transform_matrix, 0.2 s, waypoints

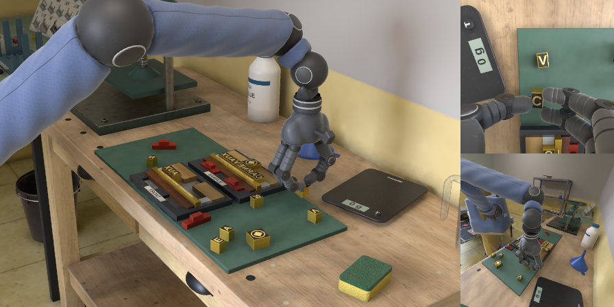R 568 -837 950, 0 0 -100, -83 56 0, 11, tips 0 -18 159, 15 16 160, -15 15 161. Base. Camera -680 -1281 1626, 81 41 -42, 45 -89 1
matrix: -0.557 -0.830 -0.003 0.568 -0.830 0.557 -0.001 -0.837 0.002 0.002 -1.000 0.950; gripper: 0.011; thumb: 0.000 -0.018 0.159; index: 0.015 0.016 0.160; middle: -0.015 0.015 0.161
base: 0.000 0.000 0.000

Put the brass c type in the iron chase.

matrix: -0.900 -0.435 -0.019 0.539 -0.435 0.901 -0.001 -0.762 0.018 0.008 -1.000 0.973; gripper: 0.000; thumb: 0.000 -0.011 0.155; index: 0.015 0.011 0.158; middle: -0.015 0.010 0.157
